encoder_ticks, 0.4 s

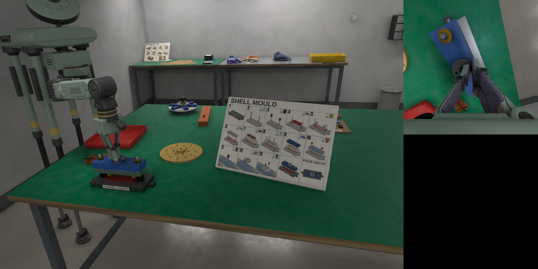R joints 48 98 -87 45 -86 97 2, 844 -292 131, 0 0 -100, -8 -100 0, 5. Torso joints 609. Base. Camera 1608 -820 552, -53 76 -38, 83 56 -5
2594,3161,1053,2561,1065,3157,2069,5,609,0,0,2048

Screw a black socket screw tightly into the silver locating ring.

2591,3161,1040,2555,1075,3148,2693,7,609,0,0,2048
